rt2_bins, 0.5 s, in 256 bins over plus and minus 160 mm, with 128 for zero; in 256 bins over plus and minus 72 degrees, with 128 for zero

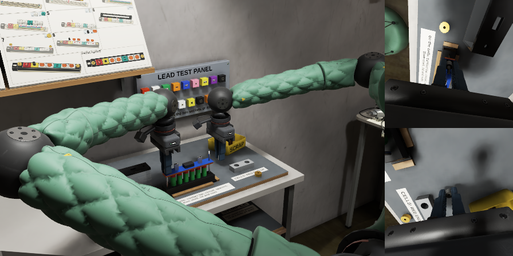R 791 -198 49, 0 1 -100, 98 -18 0, 12. L 761 55 104, 0 0 -100, 98 -18 0, 12. Camera -71 626 656, 72 -58 -39, -64 -77 -3

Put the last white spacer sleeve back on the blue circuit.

0 127 129 137 128 128 128 233 128 128 137 128 128 128 192
